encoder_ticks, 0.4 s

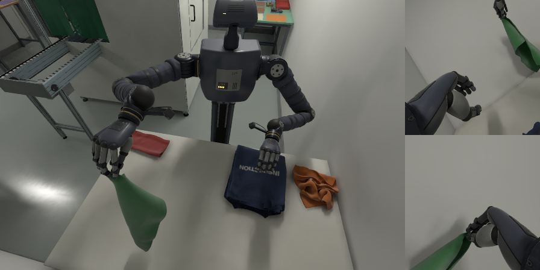R joints 93 47 -67 87 29 -67 55, 734 -323 1331, 62 -17 -77, 74 -20 64, 0, tips 15 39 125, 23 52 126, 4 52 126, -12 47 121, -28 49 109. L joints 14 43 -33 130 -11 -39 53, 538 129 1071, 72 -26 -64, -60 22 -76, 36, tips 15 -21 124, 21 -72 125, 4 -72 125, -12 -72 121, -28 -75 109. Torso joints 760. Base. Camera 977 -79 1767, -66 -4 -75, -6 100 -1
3105,2579,1291,3042,2381,1282,2670,0,15,39,125,23,52,126,4,52,126,-12,47,121,-28,49,109,2211,2541,1673,3532,1928,1600,2648,36,15,-21,124,21,-72,125,4,-72,125,-12,-72,121,-28,-75,109,760,0,0,2048

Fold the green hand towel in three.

3106,2578,1290,3043,2379,1280,2671,0,20,75,106,18,30,116,5,41,120,-12,47,121,-28,49,109,2208,2542,1674,3532,1927,1603,2649,36,15,-21,125,21,-72,125,4,-72,125,-12,-73,121,-27,-75,109,760,0,0,1922
